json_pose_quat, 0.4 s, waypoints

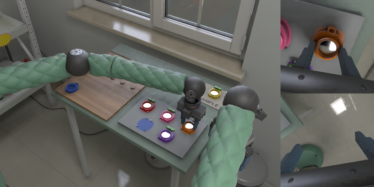R 774 -525 269, 0 0 -100, 0 -100 0, 110. L 912 -236 44, 0 0 -100, 30 -95 0, 49. Camera 274 -820 995, 41 62 -67, 82 -57 -2
{"right": {"position": [0.774, -0.525, 0.269], "rotation": [0.001, -1.000, 0.000, 0.001], "gripper": 0.110}, "left": {"position": [0.912, -0.236, 0.044], "rotation": [0.001, -0.988, -0.152, 0.001], "gripper": 0.049}}

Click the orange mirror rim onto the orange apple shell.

{"right": {"rotation": [0.000, -1.000, 0.001, 0.001]}, "left": {"position": [0.913, -0.236, 0.042], "rotation": [0.001, -0.988, -0.152, 0.000], "gripper": 0.045}}
